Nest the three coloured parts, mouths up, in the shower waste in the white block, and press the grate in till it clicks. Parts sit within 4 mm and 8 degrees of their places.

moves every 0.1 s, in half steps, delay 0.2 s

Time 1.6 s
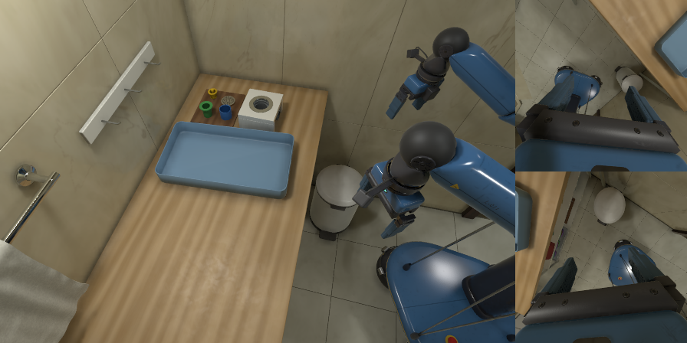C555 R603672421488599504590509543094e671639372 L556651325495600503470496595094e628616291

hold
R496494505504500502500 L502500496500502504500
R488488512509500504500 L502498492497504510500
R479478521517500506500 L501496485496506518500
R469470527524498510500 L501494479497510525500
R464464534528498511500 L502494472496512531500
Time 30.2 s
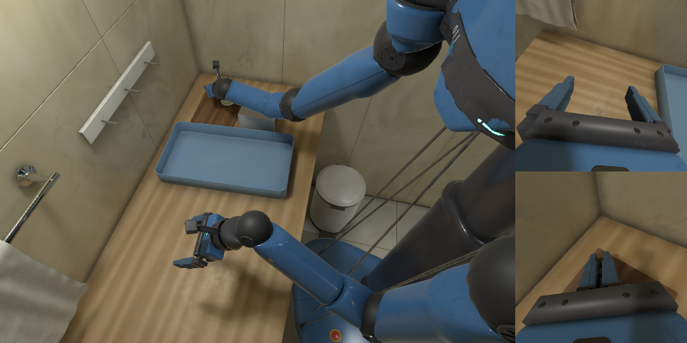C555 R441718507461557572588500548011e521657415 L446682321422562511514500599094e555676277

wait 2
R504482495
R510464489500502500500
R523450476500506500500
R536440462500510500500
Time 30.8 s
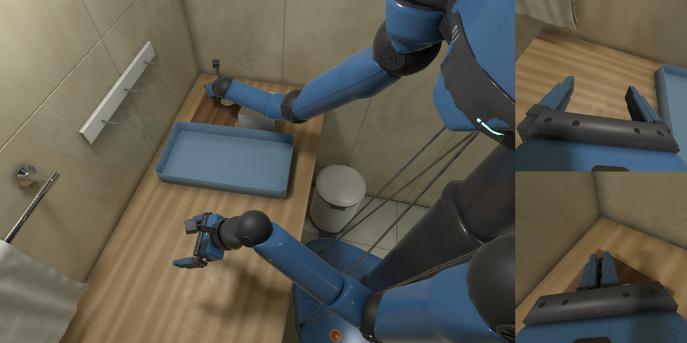C555 R442715506461558572588500548011e522658414 L446682322422562511514500599094e555676277

R547436454500514500500
R550436451500516500500
R557446447500516500500
R565458445502516501500
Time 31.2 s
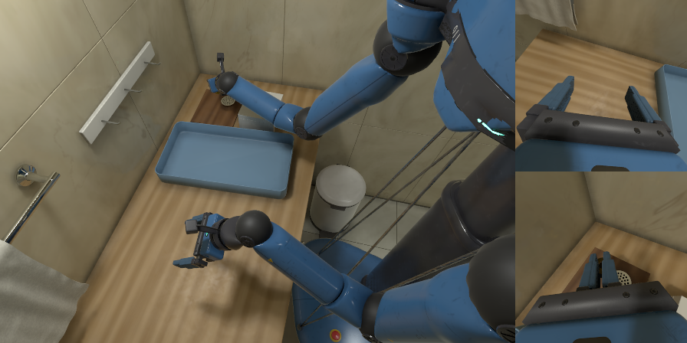C555 R450702497467558575592500540011e531666405 L446682321422562511514500599094e555676277

R570472443502514501500
R574482443501514498500
R577494442501516498500
R576504443500516500500
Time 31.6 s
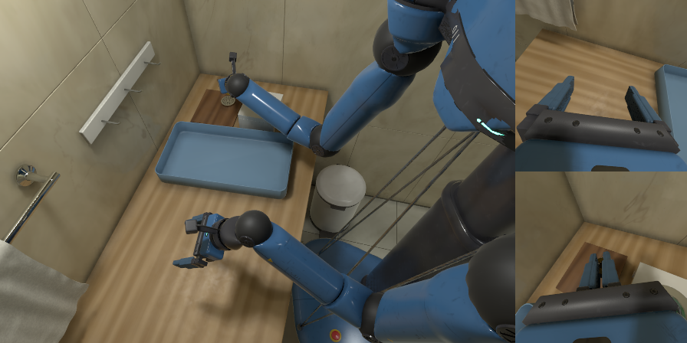C555 R465694485475557578595501530011e542673394 L446682321422562511514500599094e555676277

R573506446500514500500
R566506452500512500500
R551506463500510500500
R534504476501506498500
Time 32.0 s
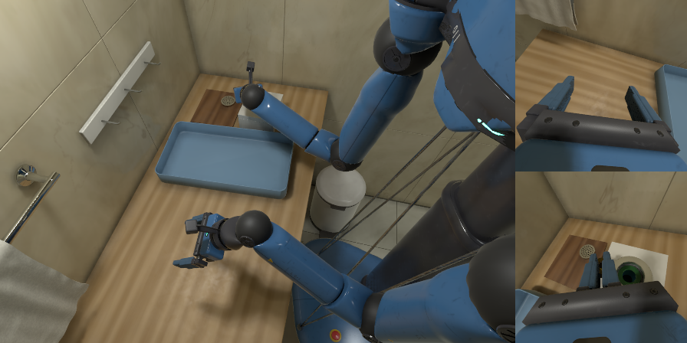C555 R481694472483558580598500520011e555676384 L446682321422562511514500599094e555676277

R517502488501504498500
hold
hold
hold
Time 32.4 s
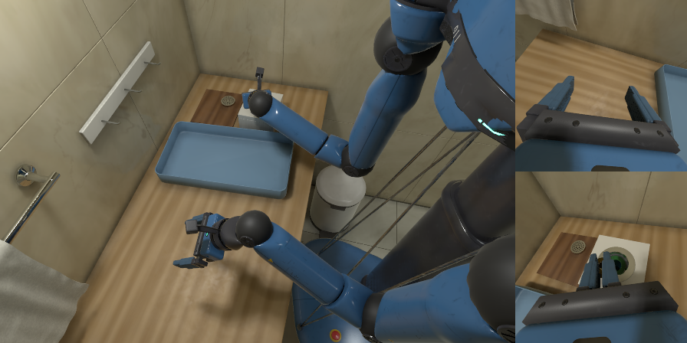C555 R488694468487557581599500516011e562677379 L446682321422562511514500599094e555676277

hold
hold
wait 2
R512504512
R524510525
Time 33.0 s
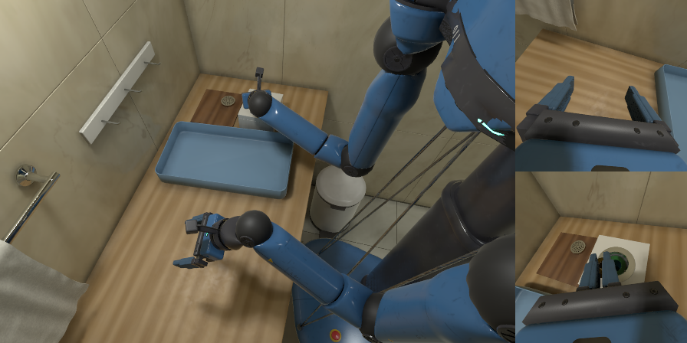C555 R488694468487557581599500516011e562677379 L446682321422562511514500599094e555676277

R528520529
R527528526
R517530515
R505530504
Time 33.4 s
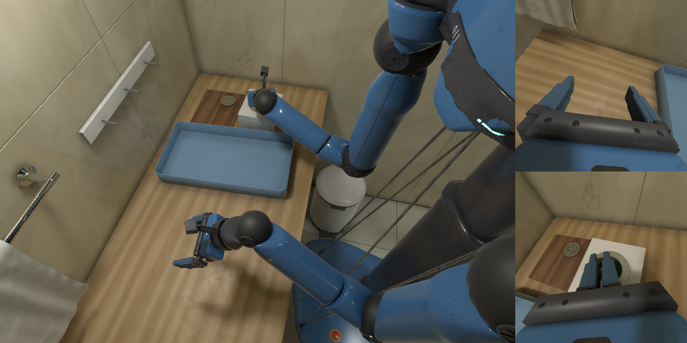C555 R493698473487557581599500516011e563677379 L446682321422562511514500599094e555676277

R500528500
R498526499
R498524499
R500522500500500500507
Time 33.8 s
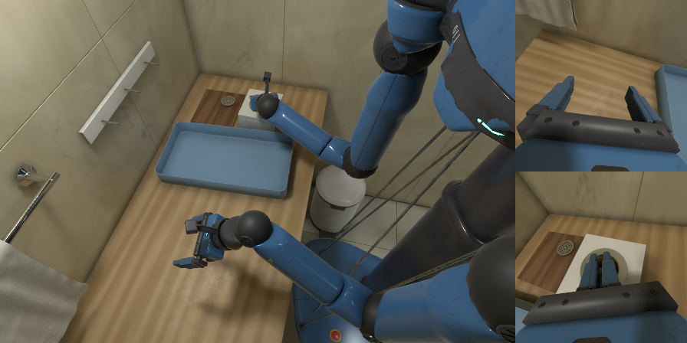C555 R494705474487557581599500516011e564677378 L446682321422562511514500599094e555676277

R502514501
R500506500
hold
hold
